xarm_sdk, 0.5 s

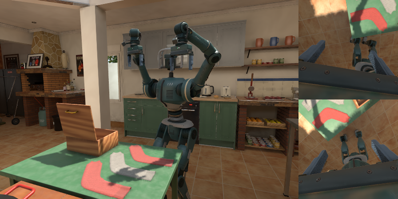R 416 -16 587, 0 0 -100, 0 -100 0, 110. L 409 359 545, 0 0 -100, 0 -100 0, 110. Base. Camera 1218 914 498, -70 -70 -13, -70 71 -1
right.set_servo_cartesian([415.5, -16.3, 586.5, -180.0, 0.0, 0.0])
right.set_gripper_position(850)
left.set_servo_cartesian([408.5, 359.0, 544.8, 180.0, -0.1, 0.0])
left.set_gripper_position(850)
base.move(0.0, 0.0, 0.0)

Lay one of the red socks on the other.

right.set_servo_cartesian([415.7, -16.1, 586.6, -179.9, -0.1, 0.0])
left.set_servo_cartesian([408.7, 359.2, 544.6, 180.0, 0.0, 0.0])
base.move(20.5, -18.8, 4.6)
